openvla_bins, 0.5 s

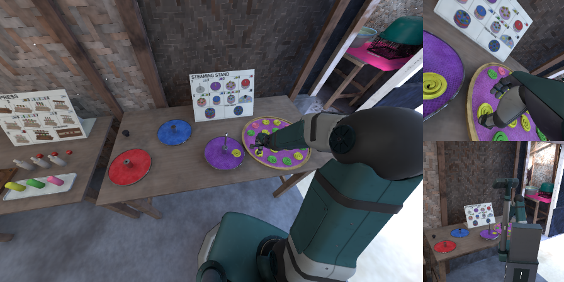R 257 36 783, -1 61 79, 15 -79 60, 53, tips 15 12 125, 21 81 125, 4 81 125. Base. Head 24 53. Camera 709, 0 -60 -80

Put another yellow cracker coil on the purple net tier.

140 134 136 128 131 131 142 128 128 128 128 128 128 128 128 128 128 128 128 128 128
